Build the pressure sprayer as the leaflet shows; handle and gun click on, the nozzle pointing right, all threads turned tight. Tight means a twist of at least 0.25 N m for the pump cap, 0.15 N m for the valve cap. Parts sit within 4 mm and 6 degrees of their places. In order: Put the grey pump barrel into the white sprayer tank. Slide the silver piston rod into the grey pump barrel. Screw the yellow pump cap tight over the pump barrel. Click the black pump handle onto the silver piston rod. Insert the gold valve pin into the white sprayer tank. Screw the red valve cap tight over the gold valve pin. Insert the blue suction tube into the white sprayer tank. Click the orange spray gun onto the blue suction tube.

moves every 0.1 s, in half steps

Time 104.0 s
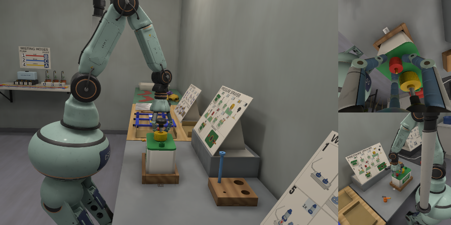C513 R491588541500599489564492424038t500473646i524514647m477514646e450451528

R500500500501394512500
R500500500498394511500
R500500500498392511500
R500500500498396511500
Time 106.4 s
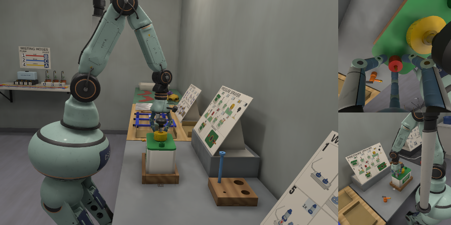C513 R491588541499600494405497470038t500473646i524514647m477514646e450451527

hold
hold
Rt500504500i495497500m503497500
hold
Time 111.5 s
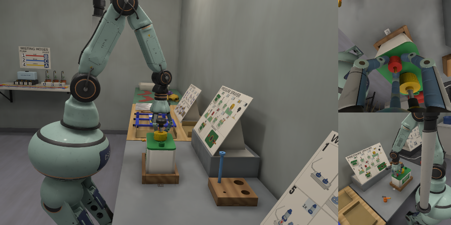C513 R491589541500600494560496420030t500478645i524510646m483514646e450451527

Rm503500499
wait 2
R500488500m503499498
R500476500
R500454500
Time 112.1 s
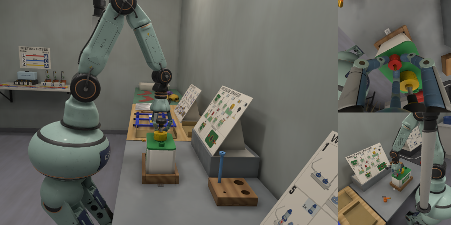C513 R491586541500600494560496420030t500478645i523510646m485514645e448450526

R500432500
R507414492498496501500t500499500i500501500m496501500
R519408481498490501500t500497501i500502500m493501502
R540418463501480502500t500496501i500503500m492501502
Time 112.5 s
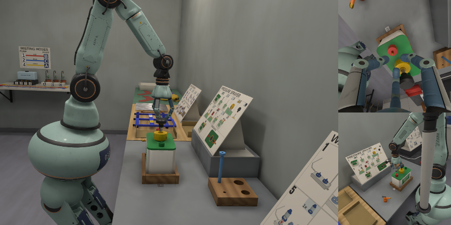C513 R493569539500600494563495422031t500477645i523510646m483514644e434445521

R560442446502472503500t500497501m494500502
R573476437501466504500t500498501i500502501
R576502435500462503500m498500501
R578518433500462500500
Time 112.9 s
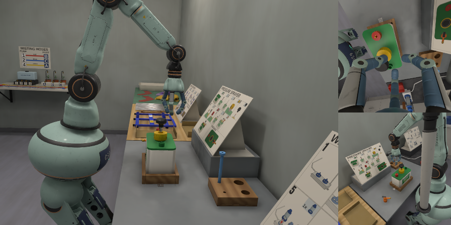C513 R507562527499600496580498440037t500474646i523513647m478514646e439446520

R577524432500462500500m499500500
R577526432500462500500
R578526433500464500500
R577526432500464500500
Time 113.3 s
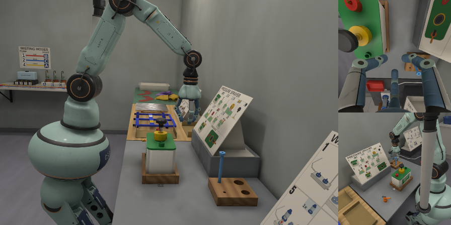C513 R524567512499600498593500464037t500474646i523513647m477514646e454452517

R575526433500462500500
R576526435502462499500
R576526435502462499500
R575524433500464500500
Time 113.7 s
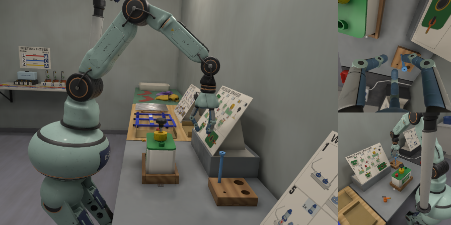C513 R540572498499600499600501492037t500474646i523513647m477514646e469462510

R573526434500464500500
R563528444502468499500
R550528456500476497500
R530526476499486498500
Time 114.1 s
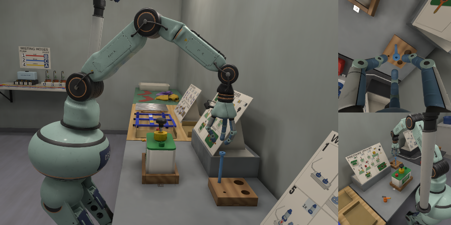C513 R554578485499600500599501516038t500474646i523513647m477514646e480473504

R511524492499494498500
R503514498
hold
hold
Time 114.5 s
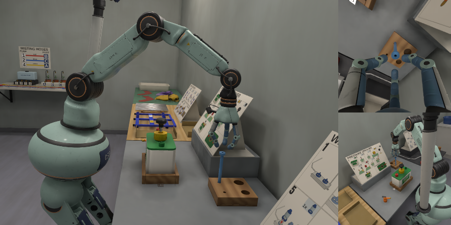C513 R556581484500600500598500518038t500474646i523513647m477514646e482476503

hold
hold
R500508503
R500518503
R499530506
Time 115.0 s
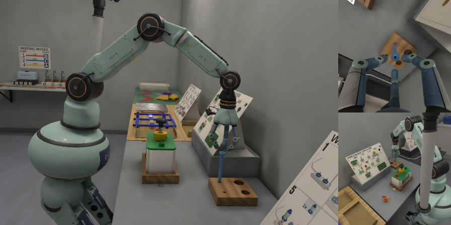C513 R556584485500600500598500518038t500474646i523513647m477514646e483476503

R499538506
R500534503
R501522502
R498512501
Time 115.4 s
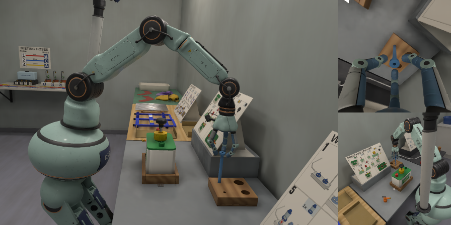C513 R556590485500600500598500518038t500474646i523513647m477514646e485479503

R498504501
hold
hold
Rt500505500i495497500m504497500
hold
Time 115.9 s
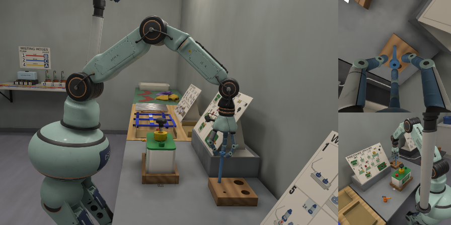C513 R555590485500600500598500518034t500476647i522512647m478513646e485479503

Rt500505500i495497500
Rt500505500i495497500m504498500
Rt500505500i495497500m504498500
Rt500505500i495497500m504498500
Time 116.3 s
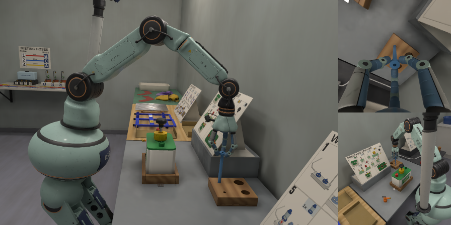C513 R555590485500600500598500518023t500481647i517509647m482510646e485479503

Rt500505500i495497499m504498500
Rt500502499i496498498m503498499
Rt500506497i491495495m508495496
Rt500509495i486492492m513492493
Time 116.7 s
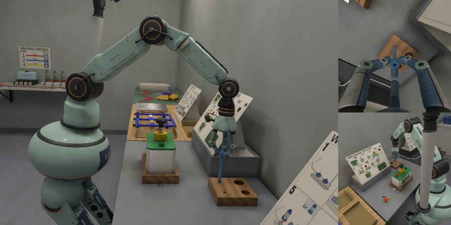C513 R555590485500600500598500518019t500483647i514508647m483509647e485479503

Rt500510495i486492492m514492492
hold
Ri487493493
Rm513493493
hold
R500498500
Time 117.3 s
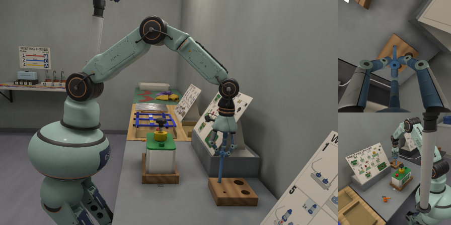C513 R555590485500600500598500518018t500484646i514508646m484509646e485479503

R500490500
R500478500
R500458500
R497436500500498500500
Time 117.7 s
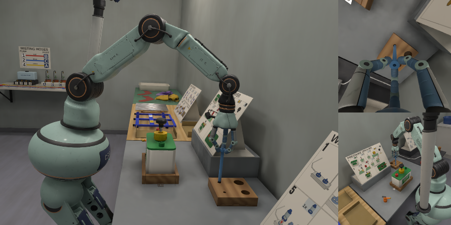C513 R555585486500600500598500518018t500484646i514508646m484509646e483477503

R484420505500492500500
R469412508500484500500
R451424514500474500500
R439444518501466502500
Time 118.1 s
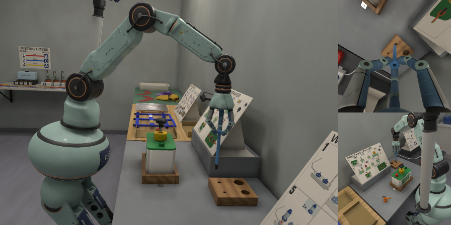C513 R549568487501600500595499530018t500484646i514508646m484509646e473466506

R433458520501464502500
R431466518501464502500
R433470520501464502500
R434470518500464503500
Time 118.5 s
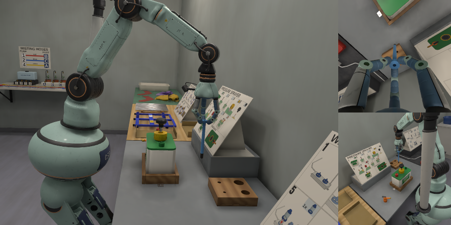C513 R534559491501600501584499555018t500484646i514508646m484509646e459456509

R434470518500464503500
R433470520501464502500
R433468520501462502500
R431468518501464502500
